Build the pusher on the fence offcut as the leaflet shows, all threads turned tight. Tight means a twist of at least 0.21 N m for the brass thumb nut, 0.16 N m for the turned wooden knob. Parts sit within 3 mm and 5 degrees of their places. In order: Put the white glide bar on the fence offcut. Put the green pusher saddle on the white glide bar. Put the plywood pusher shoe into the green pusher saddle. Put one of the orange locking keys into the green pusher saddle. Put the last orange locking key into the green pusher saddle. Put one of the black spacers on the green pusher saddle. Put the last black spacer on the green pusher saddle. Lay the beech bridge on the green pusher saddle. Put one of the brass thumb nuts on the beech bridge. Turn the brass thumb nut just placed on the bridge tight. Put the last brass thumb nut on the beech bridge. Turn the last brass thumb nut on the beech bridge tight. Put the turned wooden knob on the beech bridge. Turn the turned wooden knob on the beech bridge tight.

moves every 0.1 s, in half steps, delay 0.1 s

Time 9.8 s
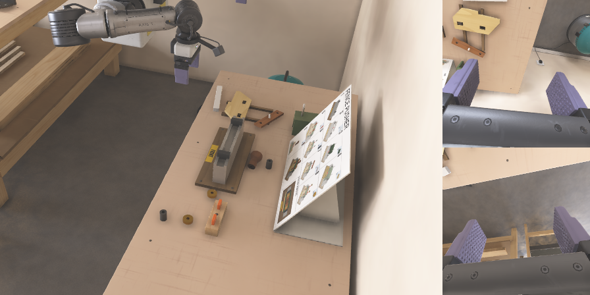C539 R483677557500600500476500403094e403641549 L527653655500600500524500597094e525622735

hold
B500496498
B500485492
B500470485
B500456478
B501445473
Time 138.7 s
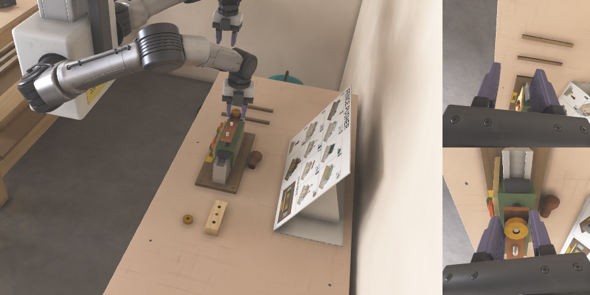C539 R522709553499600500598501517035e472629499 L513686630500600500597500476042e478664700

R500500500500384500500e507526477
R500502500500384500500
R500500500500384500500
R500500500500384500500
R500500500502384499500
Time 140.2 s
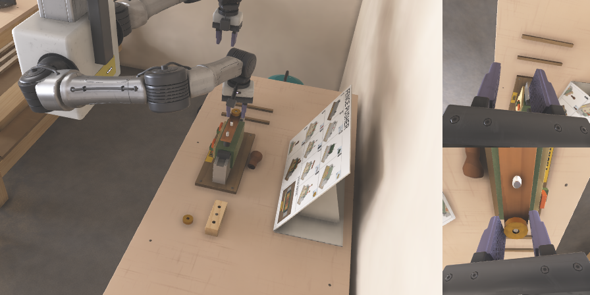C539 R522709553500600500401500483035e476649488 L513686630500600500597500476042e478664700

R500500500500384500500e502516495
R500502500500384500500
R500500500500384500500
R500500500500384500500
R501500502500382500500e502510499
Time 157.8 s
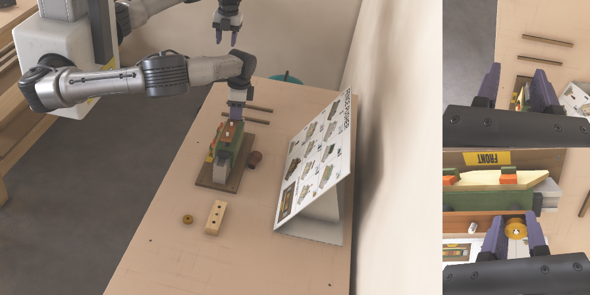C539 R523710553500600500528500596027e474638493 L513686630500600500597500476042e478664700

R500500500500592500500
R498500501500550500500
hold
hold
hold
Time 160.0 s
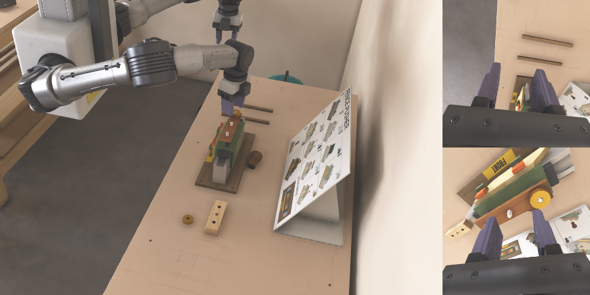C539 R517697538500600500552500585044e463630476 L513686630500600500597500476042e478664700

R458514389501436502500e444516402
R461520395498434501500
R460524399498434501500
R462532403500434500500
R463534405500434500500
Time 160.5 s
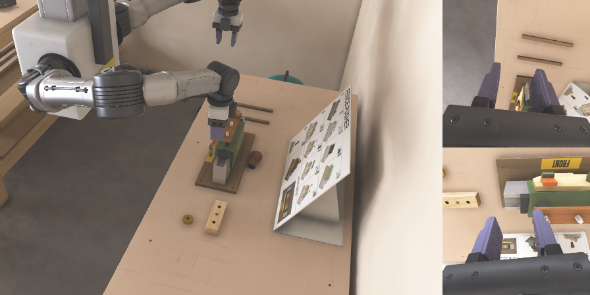C539 R506702511500600500496500600044e449637452 L513686630500600500597500476042e478664700

R464538407500434500500
R464544407498434501500e439538440
R465554406498434501500e439540446
R466562408500434500500e439544450
R467574414500438500500
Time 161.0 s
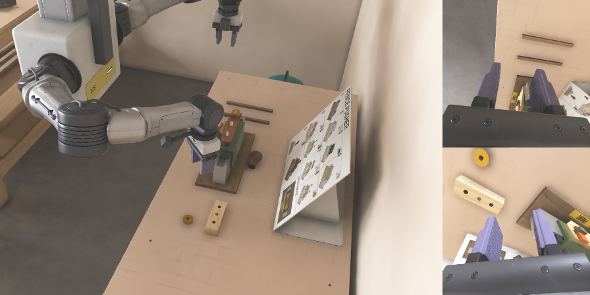C539 R497714486500600500441500581044e433648436 L513686630500600500597500476042e478664700

R470582426500446500500
R479582446500456500500
R488574464500468500500
R494558481500480500500
R498542490500488500500
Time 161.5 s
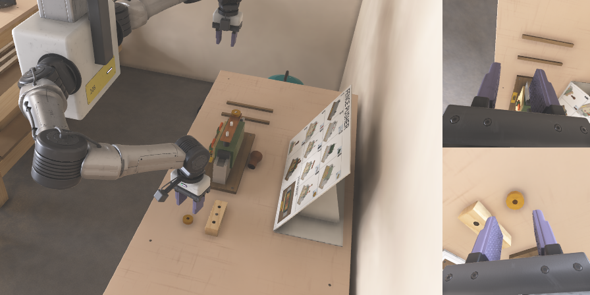C539 R491732472500600500415500552044e426658431 L513686630500600500597500476042e478664700

R499522498e508502503
R500508500
hold
hold
R498508501
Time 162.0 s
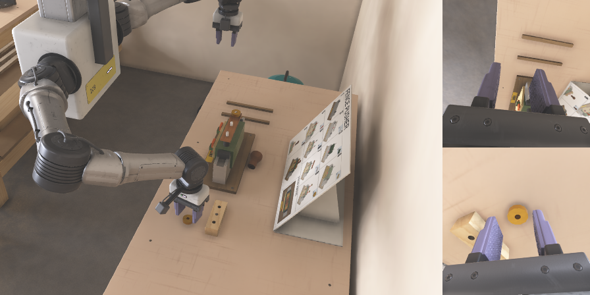C539 R491738470500600500412500548044e427659431 L513686630500600500597500476042e478664700

R498518501e502518499
R498528501e501530497
R500528500e501528497
R500524500
R500516500
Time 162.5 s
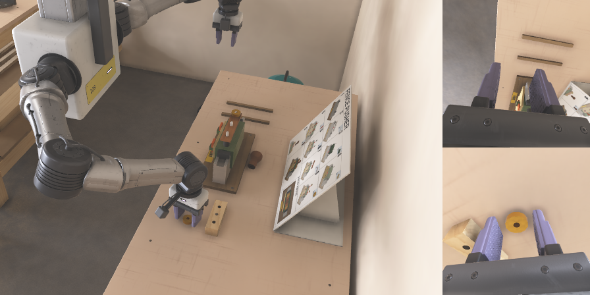C539 R491743470500600500412500548044e427664431 L513686630500600500597500476042e478664700

R500508500
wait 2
R500500500500500500460
R500500500500500500460
R500500500500500500460
hold
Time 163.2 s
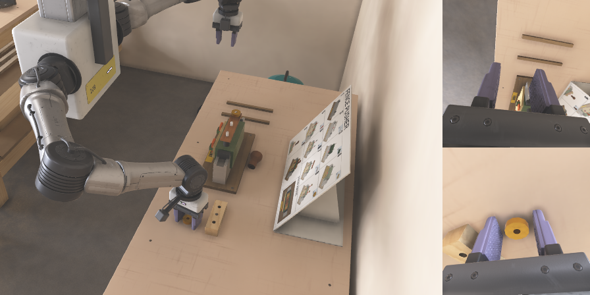C539 R491745470500600500412500548044e428665431 L513686630500600500597500476042e478664700

R500500500500500500460
R500500500500500500467
hold
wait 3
R500490500
R501478502500496500500
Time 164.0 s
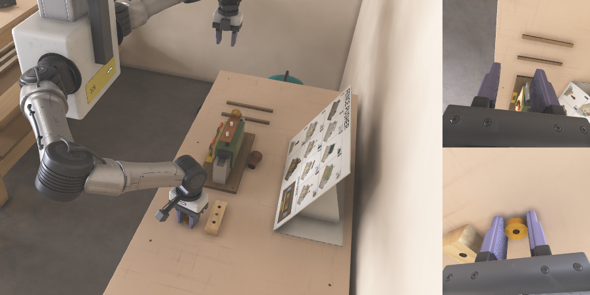C539 R491745470500600500412500548029e427665431 L513686630500600500597500476042e478664700

R507462516500482500500
R515452535500466500500
R524446551500450500500
R527448556500440500500
R526452554500436500500e542470527
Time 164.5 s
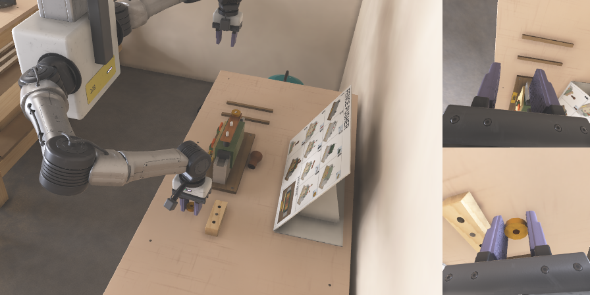C539 R494734478500600500402500522029e432660434 L513686630500600500597500476042e478664700

R522456551500434500500
R522458549500434500500
R521460548500436500500
R522462545500436500500
R522464545500436500500
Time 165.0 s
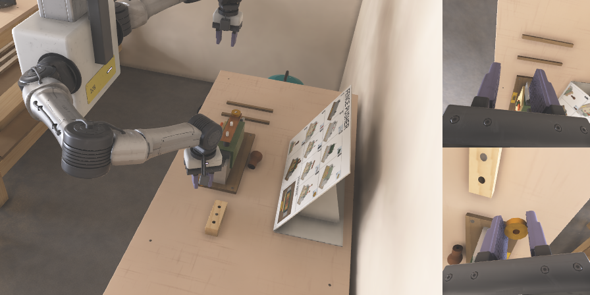C539 R500722491500600500407500464029e441654440 L513686630500600500597500476042e478664700

R520464546500436500500
R520464546500436500500e533480531
R522466545500436500500e531480530
R523466547500434500500e531484530
R522466549500434500500e531488530
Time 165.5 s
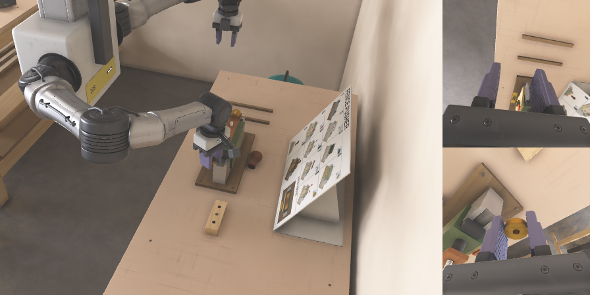C539 R505714502500600500437500422029e448651446 L513686630500600500597500476042e478664700

R522466551500436500500e532488534
R523466553500436500500e534488538
R526464554500436500500e536488541
R528466560500438500500e537490545
R527474562500442500500e539494549
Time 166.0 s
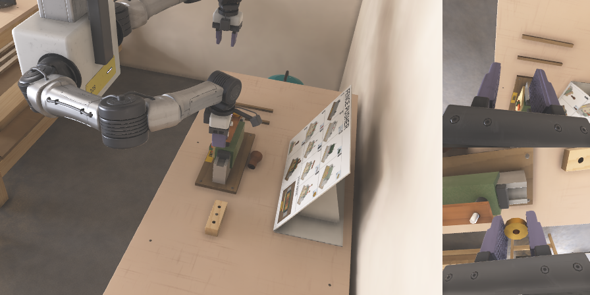C539 R511705515500600500490500400029e457647455 L513686630500600500597500476042e478664700

R522488551500454500500e530498539
R515500535500468500500
R508508518502482499500
R503510507502490499500
hold
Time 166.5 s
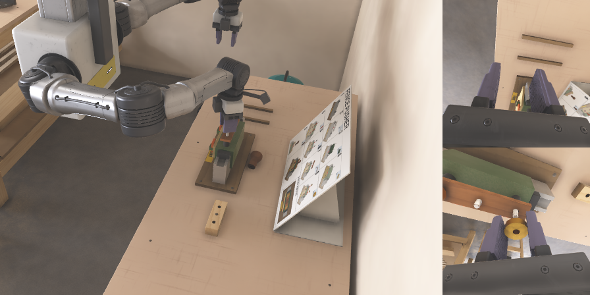C539 R516703527500600500527500404029e464648464 L513686630500600500597500476042e478664700

hold
hold
R500502500
R499506498498500501500
R499510498
R500510500
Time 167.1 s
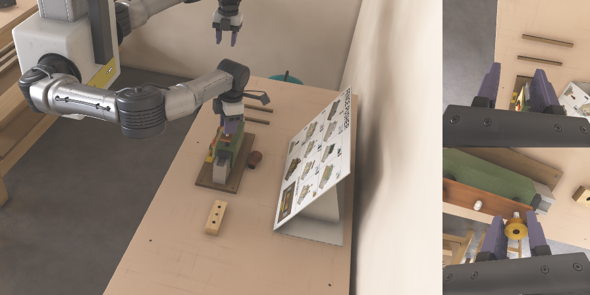C539 R516704527500600500528500404029e464648464 L513686630500600500597500476042e478664700

R500510500
R500510500
R500510500
R500510500
R500510500
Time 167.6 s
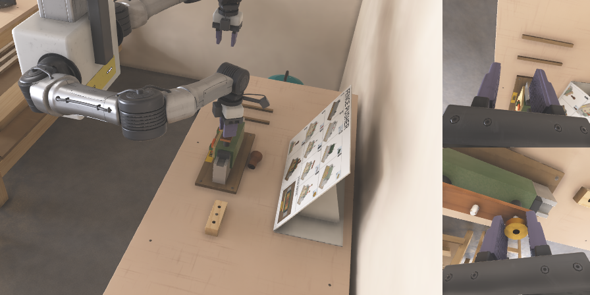C539 R516707527500600500528500404029e464650464 L513686630500600500597500476042e478664700

R500512500
hold
R500504500
hold
hold
R500504500500546500500
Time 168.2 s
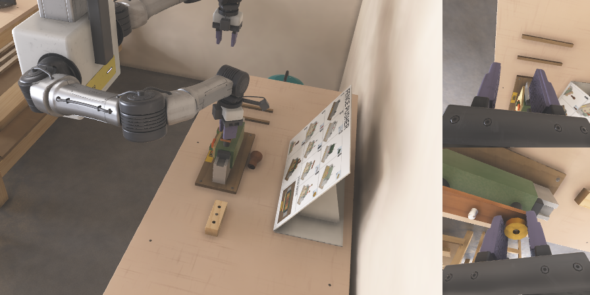C539 R516708527500600500528500404029e465651464 L513686630500600500597500476042e478664700

R500504500500590500500e499488503
R500504500500614500500
R500504500500616500500
R500504500498616501500e499482507
R500504500498616501500
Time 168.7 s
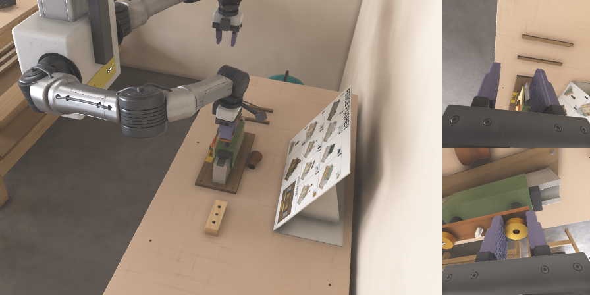C539 R516708527500600500450500414029e464647465 L513686630500600500597500476042e478664700

R500504500500616500500
R498504501500616500500e499482507
R498504501498616501500
R500504500498616501500
R500504500500616500500e499478512
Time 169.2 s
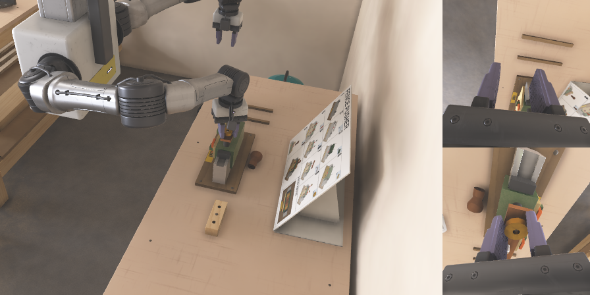C539 R516708527500600500401500488029e464643467 L513686630500600500597500476042e478664700

R500504500500616500500
R500504500498616501500
R500504500498616501500
R500504500500614500500e497474514
R500504500500614500500
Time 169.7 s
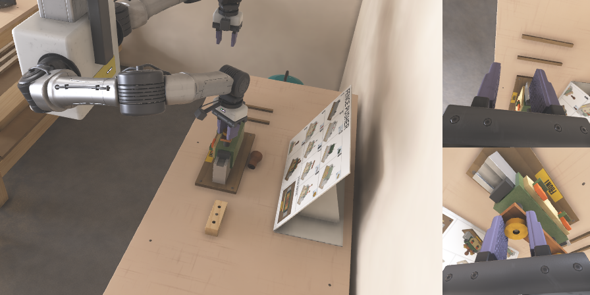C539 R516708527499600500438500579029e463638469 L513686630500600500597500476042e478664700

R500504500498616501500
R500504500498616501500
R500504500500616500500e496470521
R497504499500616500500
R498504501498614501500e500490509
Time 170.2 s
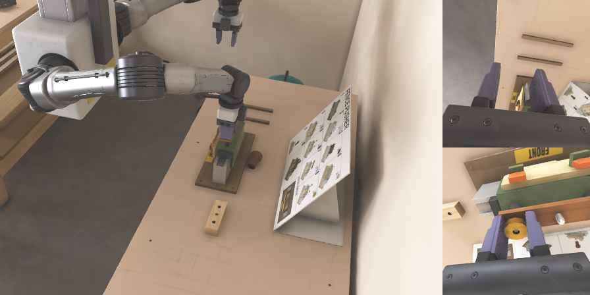C539 R516709527499600500535500594027e463631474 L513686630500600500597500476042e478664700

R498504501498614501500
R498504501500616500500e502502499
R498504501498616501500
R498504501498614501500
R498504501500606500500
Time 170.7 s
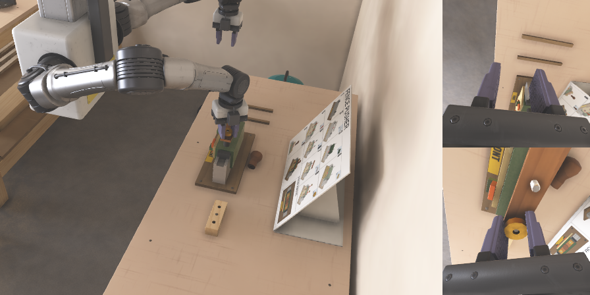C539 R516709526500600500600500508027e462626477 L513686630500600500597500476042e478664700

R498504501500568500500
R500504500498528501500
hold
R500504500500500500500
hold
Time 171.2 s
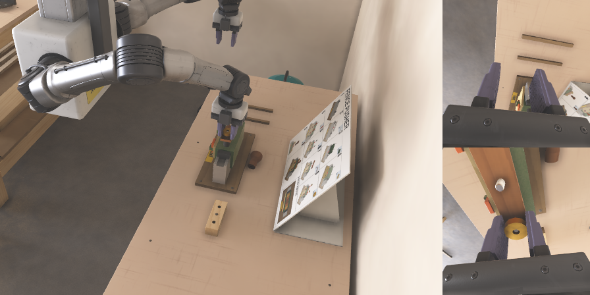C539 R516709527500600500594500467027e462624479 L513686630500600500597500476042e478664700

R500500500500500500500
hold
hold
hold
R500500500500500500510
R500500500500500500508
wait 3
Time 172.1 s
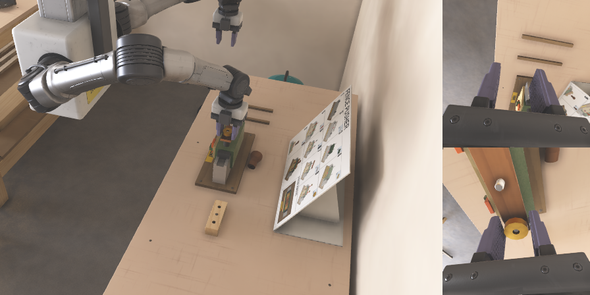C539 R516709526500600500594500467035e462624479 L513686630500600500597500476042e478664700

R500500500500498500500
R500500500500496500500
R500500500500462500500
R500500500500418500500
R500500500500390500500
R500500500500384500500
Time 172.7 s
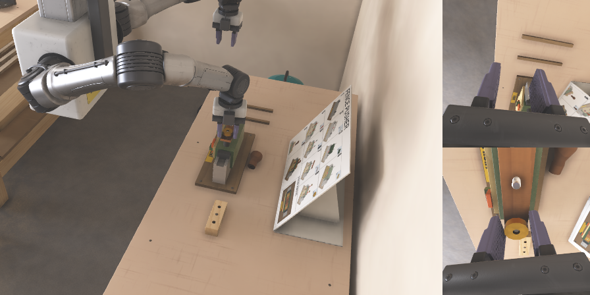C539 R516709527500600500599500515035e462628475 L513686630500600500597500476042e478664700

R500500500500384500500
R500500500500384500500
R500500500502384499500e502524484
R500500500502382499500
R500500500500382500500
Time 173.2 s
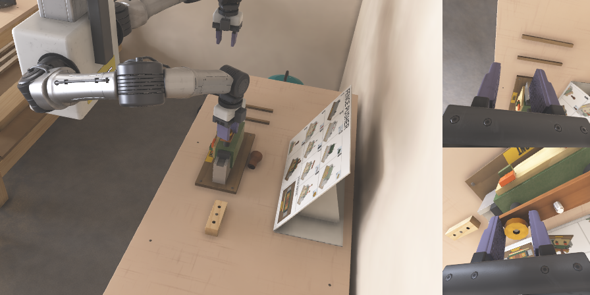C539 R516709527500600500537500593035e463636470 L513686630500600500597500476042e478664700

R500500500500382500500
R500500500500384500500
R500502500500384500500e502518490
R500502500500384500500
R500500500500384500500
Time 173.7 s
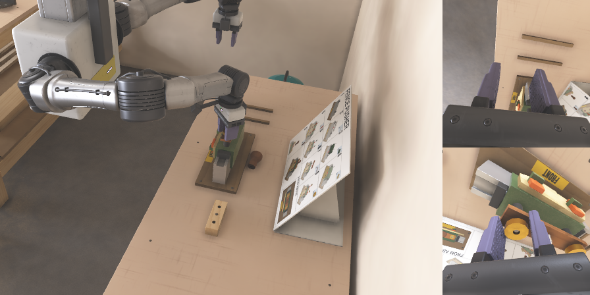C539 R516709527500600500438500579035e464642467 L513686630500600500597500476042e478664700

R500500500500382500500
R500500500500382500500e501518493
R500500500500384500500
R500500500500384500500
R500500500500384500500e502516495
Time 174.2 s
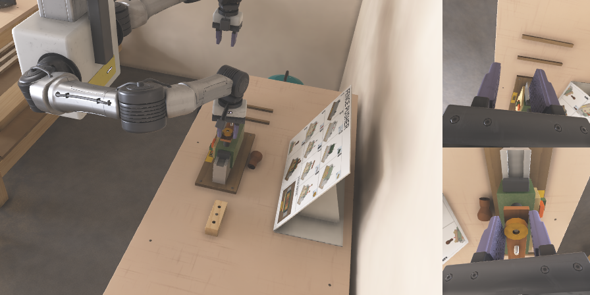C539 R516709527500600500401500486035e464647465 L513686630500600500597500476042e478664700

R500500500500384500500
R500500500500384500500
R500502500500382500500e500514496
R500500500500382500500
R500500500500382500500
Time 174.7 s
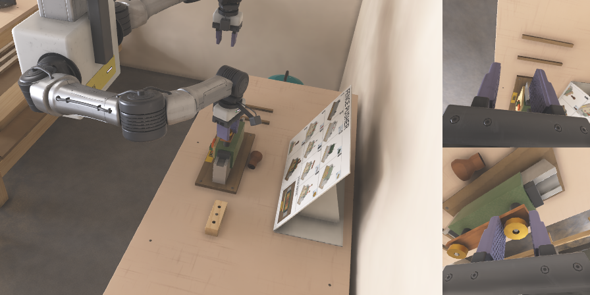C539 R516709527500600500463500407035e465651464 L513686630500600500597500476042e478664700

R500500500500384500500
R500500500500388500500e502510499
R500500500500422500500
R500500500500464500500
hold
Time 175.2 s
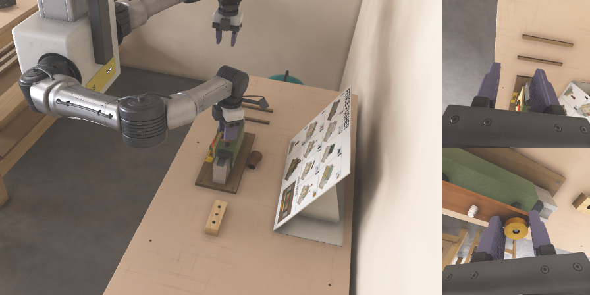C539 R516709527500600500537500407035e465653463 L513686630500600500597500476042e478664700

R500500500498500501465
hold
R500500500500500500500
hold
hold
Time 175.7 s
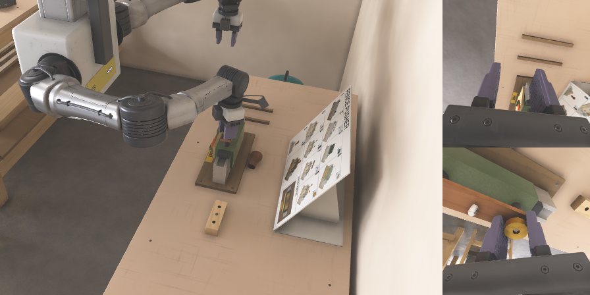C539 R516709527500600500538500408028e465653463 L513686630500600500597500476042e478664700

hold
R500500500500504500500
R500500500500538500500
R500500500500582500500
R500500500500610500500e499486503
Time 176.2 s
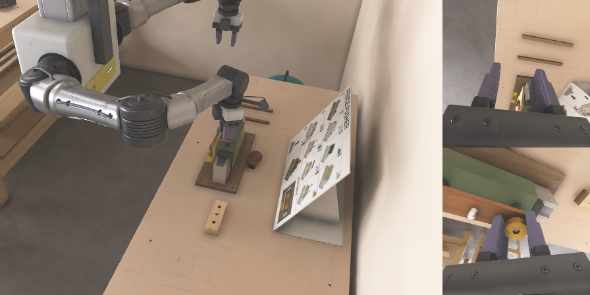C539 R516709527500600500511500401027e465653463 L513686630500600500597500476042e478664700

R500500500500616500500
R500500500500616500500
R500500500500616500500e498482505
R500500500500618500500
R500500500500618500500
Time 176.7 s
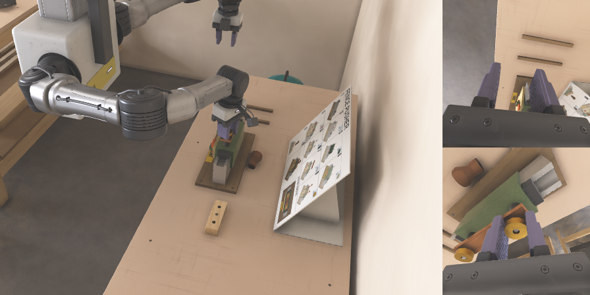C539 R516709527500600500427500432027e465650464 L513686630500600500597500476042e478664700

R500500500500616500500
R499500498500616500500e498480505
R499500498500618500500
R499500498500618500500
R500500500500616500500
